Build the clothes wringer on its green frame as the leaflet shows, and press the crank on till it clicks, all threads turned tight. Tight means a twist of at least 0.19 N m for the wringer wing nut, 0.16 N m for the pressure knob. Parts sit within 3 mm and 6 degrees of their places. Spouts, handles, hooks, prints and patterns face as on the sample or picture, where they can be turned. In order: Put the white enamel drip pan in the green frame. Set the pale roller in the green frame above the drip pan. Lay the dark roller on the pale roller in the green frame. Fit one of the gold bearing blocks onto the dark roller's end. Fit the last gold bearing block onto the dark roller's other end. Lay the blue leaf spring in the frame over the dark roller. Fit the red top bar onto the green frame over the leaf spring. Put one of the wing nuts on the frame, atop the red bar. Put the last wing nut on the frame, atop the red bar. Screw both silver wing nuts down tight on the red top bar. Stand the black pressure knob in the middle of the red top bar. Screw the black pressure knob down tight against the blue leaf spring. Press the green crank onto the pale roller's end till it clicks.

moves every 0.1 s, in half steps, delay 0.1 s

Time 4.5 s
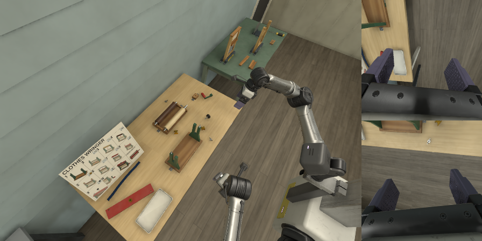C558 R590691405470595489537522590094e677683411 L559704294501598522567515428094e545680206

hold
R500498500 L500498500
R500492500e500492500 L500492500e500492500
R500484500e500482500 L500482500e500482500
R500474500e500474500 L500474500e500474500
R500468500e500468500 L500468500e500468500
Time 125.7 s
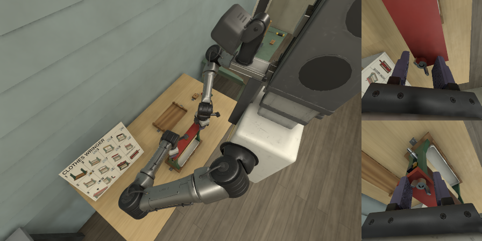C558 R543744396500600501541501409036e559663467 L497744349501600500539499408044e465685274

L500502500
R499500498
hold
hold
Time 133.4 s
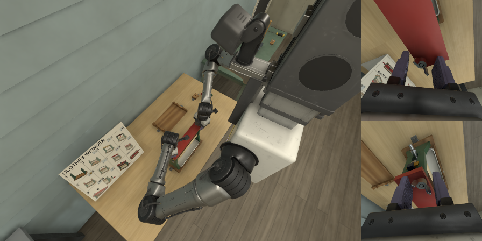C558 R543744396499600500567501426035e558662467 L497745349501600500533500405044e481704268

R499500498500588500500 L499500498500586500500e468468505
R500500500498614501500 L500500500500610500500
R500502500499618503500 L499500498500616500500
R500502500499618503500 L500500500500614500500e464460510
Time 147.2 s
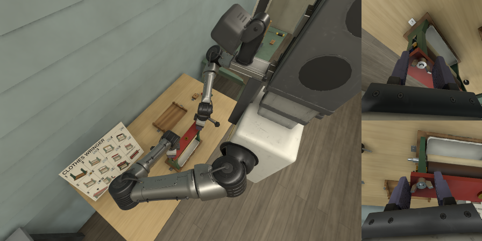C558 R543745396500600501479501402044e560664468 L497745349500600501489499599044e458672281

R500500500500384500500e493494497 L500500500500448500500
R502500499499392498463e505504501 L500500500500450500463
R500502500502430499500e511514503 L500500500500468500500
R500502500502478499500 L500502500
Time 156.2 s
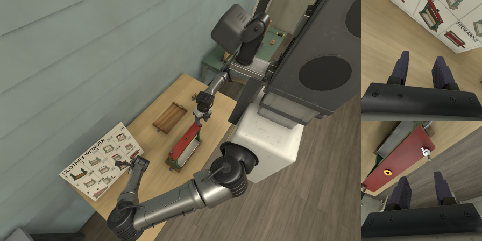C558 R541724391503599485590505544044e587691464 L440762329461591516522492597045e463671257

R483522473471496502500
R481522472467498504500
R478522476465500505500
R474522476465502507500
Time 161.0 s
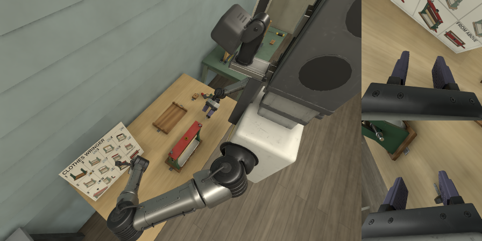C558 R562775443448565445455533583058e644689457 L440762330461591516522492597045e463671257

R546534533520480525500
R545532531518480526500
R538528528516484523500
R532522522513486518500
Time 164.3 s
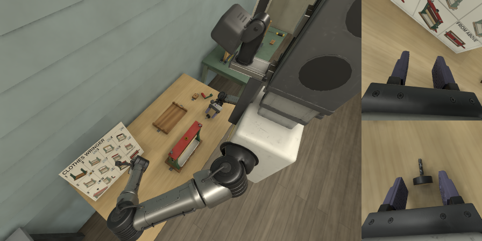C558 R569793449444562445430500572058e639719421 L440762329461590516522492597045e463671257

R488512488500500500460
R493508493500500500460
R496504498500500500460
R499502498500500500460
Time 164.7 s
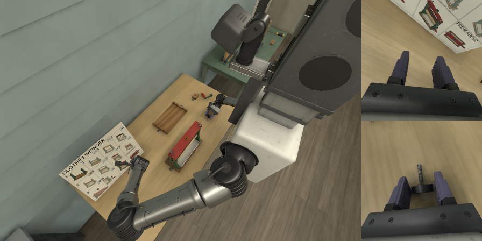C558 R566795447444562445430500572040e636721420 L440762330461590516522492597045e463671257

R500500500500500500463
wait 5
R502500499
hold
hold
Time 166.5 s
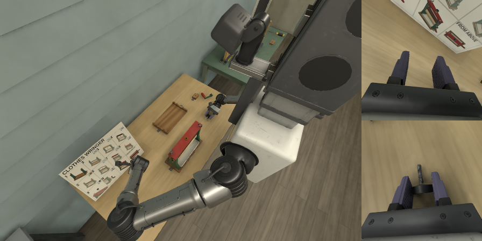C558 R566795447444562445430500572036e640714431 L440762330461591516522492597045e463671257

Re499470548
Re495470545
R499500503e491472543
Re491476536
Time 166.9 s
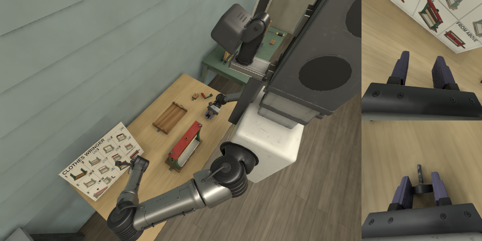C558 R567795447444562445430500572036e640708441 L440762330461591516522492597045e463671257

hold
hold
hold
hold
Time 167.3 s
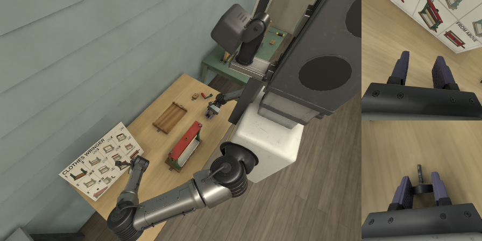C558 R567795447444562445430500572036e639705445 L440762329461591516522492597045e463671257

hold
R500496500
R500490500
R500478500
R496466498502500499500
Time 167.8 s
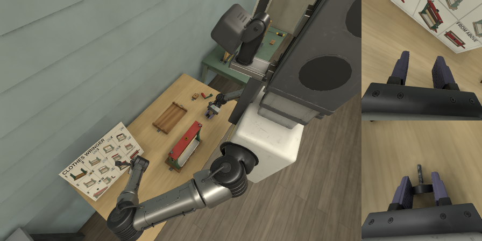C558 R566794447444562445430500572036e639704446 L440762329461591516522492597045e463671257

R492456495500504496500
R488450491496510490500
R482448483492516484500
R478450476492518479500
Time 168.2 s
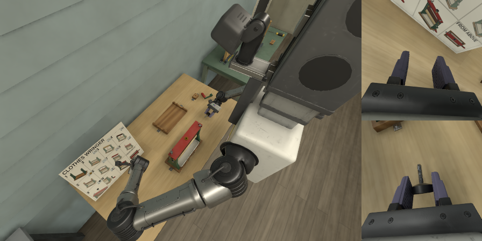C558 R565786446444563447433503574036e643698450 L440762330461591516522492597045e463671257

R473452474490522476500
R472456473491524473500
R471458471489526471500
R470458469489526471500
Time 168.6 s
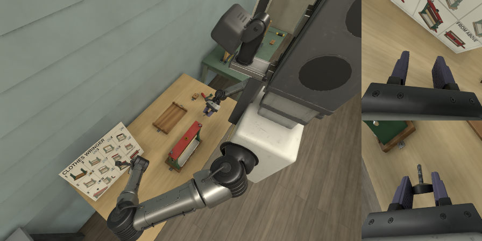C558 R560776440448569450446518582036e643688458 L440762329461591516522492597045e463671257

R470458469488526472500
R470458469489528471500
R471458468488528470500
R472458470488528470500
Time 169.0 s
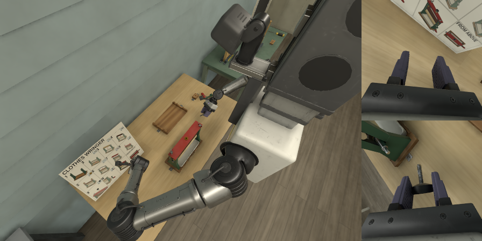C558 R554768434453576454468533588036e638681465 L440762330461590516522492597045e463671257

R471458468488526470500
R471460468489526471500
R471458468489528471500
R471458468488528472500
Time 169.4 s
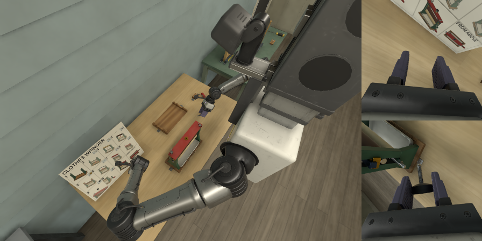C558 R548759427462581456492545589036e634681467 L440762330461590516522492597045e463671257

R471458468488526472500
R471458468488526470500
R471456468489528471500
R470456467489526471500
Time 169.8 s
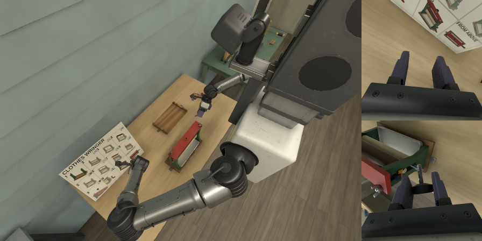C558 R543750421471585456519550584036e629684467 L440762329461590516522492597045e463671257

R473458467489526471500
R471456468489526471500
R473458467488526472500
R471460464488526472500
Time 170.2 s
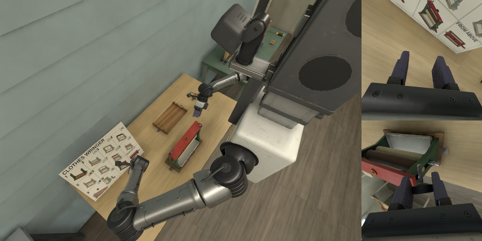C558 R537741414480587455544550575036e621689466 L440762329461590516522492597045e463671257

R472466461489526471500e446520493
R472472458489526471500
R475480455489524471500
R476484449489526471500
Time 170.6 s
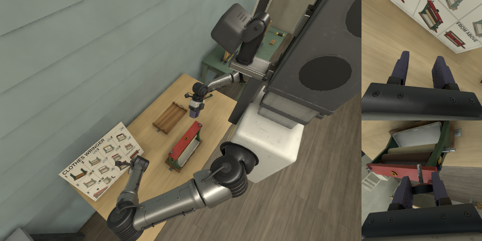C558 R531734407488586451566544561036e611693464 L440761330460590516522492597045e463671257

R477488446491526473500
R478490445489524474500
R480492444489524474500
R482492443491524473500
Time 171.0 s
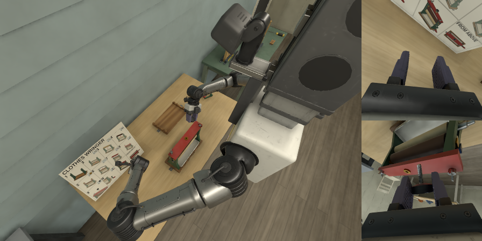C558 R526731396496584446584533544036e600700459 L440762330461591516522492597045e463671257

R484492439489526471500
R486492438489526471500
R487494440489526474500
R489498443489524474500
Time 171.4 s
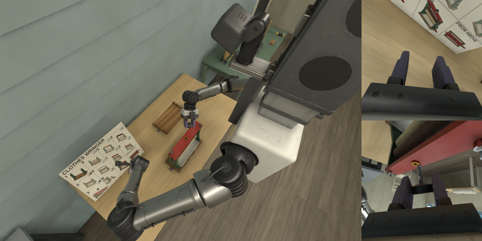C558 R523730384502580440595517526036e592706452 L440762330461590516522492597045e463671257

R490506452491520477500
R490512461494516483500
R493518474495512489500
R498522485498506492500
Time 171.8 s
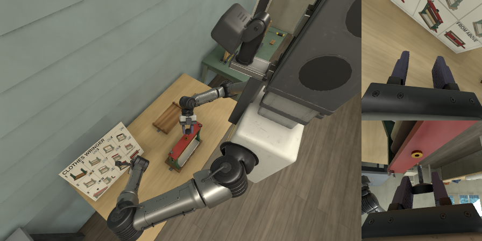C558 R521731374505575434599502511036e587711446 L440762329461590516522492597045e463671257

R499520494
R499514498
hold
hold
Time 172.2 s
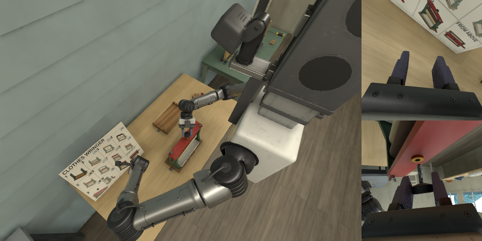C558 R520734371506574433600499508036e587712443 L440762329461590516522492597045e463671257

hold
R498502501500502500500
hold
R498504501
R498506501
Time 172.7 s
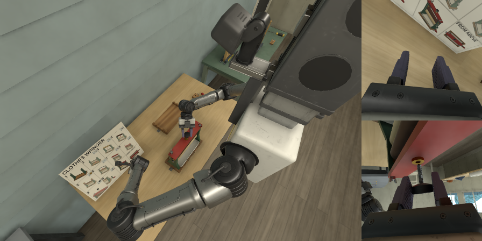C558 R520735372506574433600499508036e587712443 L440762330461591516522492597045e463671257

R498508501
R500508500
R500508500
hold
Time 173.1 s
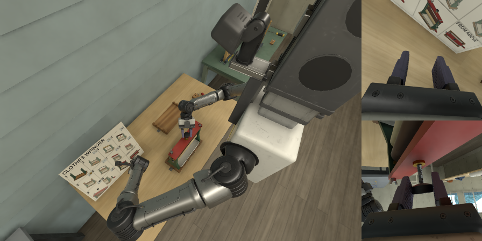C558 R520736372506574433600499508036e587713443 L440762329461591516522492597045e463671257

R501504502
L500500500
hold
hold
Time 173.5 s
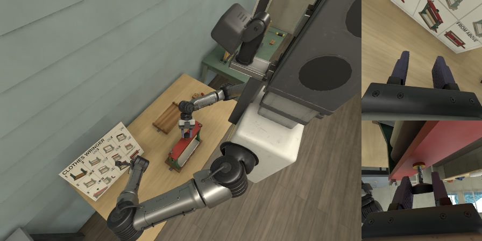C558 R520737372506574433600499508036e588713443 L440762329461591516522492597045e463671257

R501504502
R501508502
R501512502
R500516500
R500514500
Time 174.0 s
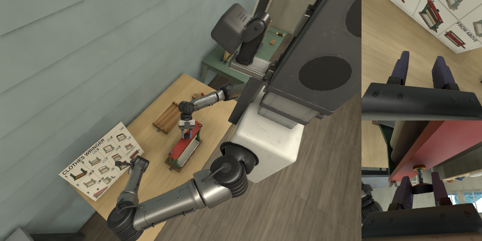C558 R520739372506574433600499508036e588713443 L440762329461591516522492597045e463671257

R500510500500500500511
R499506503
hold
hold
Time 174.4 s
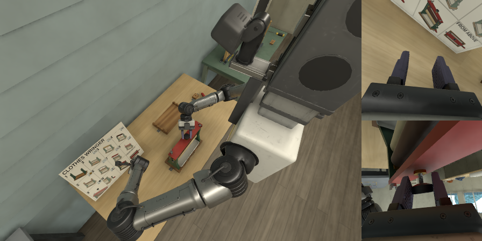C558 R520740371506574433600499508036e588713442 L440762329461591516522492597045e463671257

hold
hold
hold
hold
hold
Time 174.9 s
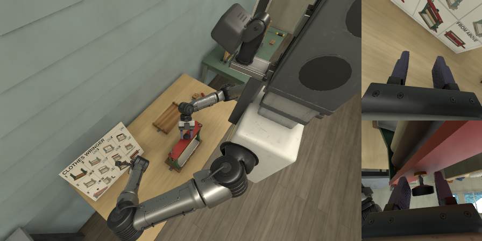C558 R520741372506574433600499508047e588714442 L440762330461591516522492597045e463671257

R500498500507500500500
R500498500513500502500
R500500500523502503500
R500500500530500503500
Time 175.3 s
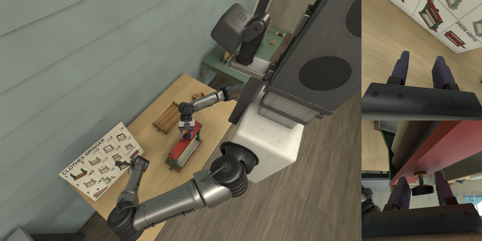C558 R520741372505577437600499507047e588713442 L440762329461591516522492597045e463671257

R500500500534500502500
R500498500534500502500
R500498500536500501500
R498498501536500501500
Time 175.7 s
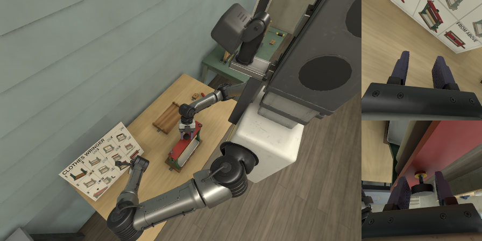C558 R520741372504589455600499507047e582712442 L440762329461590516522492597045e463671257

R498498501535500504500
R501498502535500504500
R501498502536500501500
R498498501533500501500
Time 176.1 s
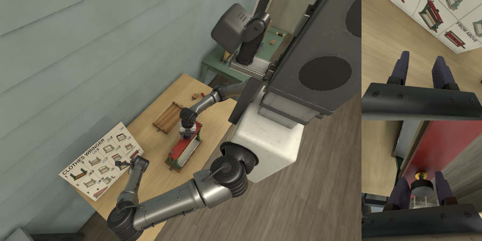C558 R520741372501598480600500507047e575711440 L440762329461591516522492597045e463671257

R498498501527500502500e464490491
R500498500517500501500
R500498500510500501500e482490502
hold
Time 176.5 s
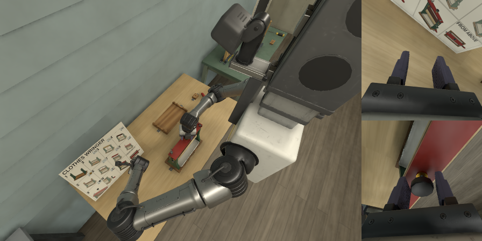C558 R520740372500600499600500506047e568710437 L440762329461591516522492597045e463671257

R500500500500500500500
hold
R500500500500492500500e494492509
R500500500500454500500e467460530
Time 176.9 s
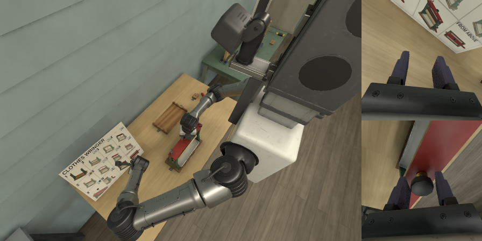C558 R520740372500600500600500506047e567709437 L440762329461590516522492597045e463671257

R498500501500412500500
R498498501500388500500
R502500499499384498500
R502500499499384498500e461446524
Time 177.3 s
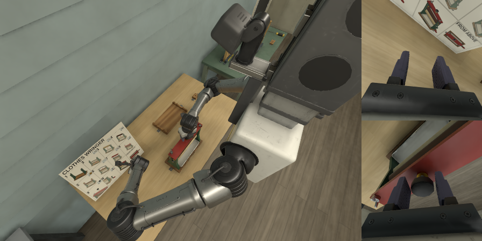C558 R520740372500600500577500563047e558698444 L440762329461590516522492597045e463671257

R498500501499384498500
R497498499500384500500
R500500500500384500500e471460511
R500500500500384500500
